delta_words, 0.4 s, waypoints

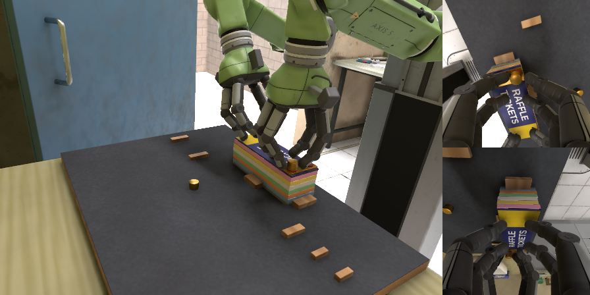R 81 236 578, 29 86 -42, 83 0 56, 24, tips 19 -20 146, 18 20 147, -18 20 147, -18 -20 147. L 122 242 487, 0 100 0, -97 0 -23, 20, tips 19 18 146, 18 -18 146, -18 -18 146, -18 18 146. Base. Camera 1235, 2 43 90, 100 -6 0

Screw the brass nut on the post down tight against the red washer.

R down 6 away 1 tipaway 0 open 6t500499500i500504503m500500500r500500500 L left 9 near 5 ccw 29 close 3t500498501i500501500m500503500r500497500 B500500500
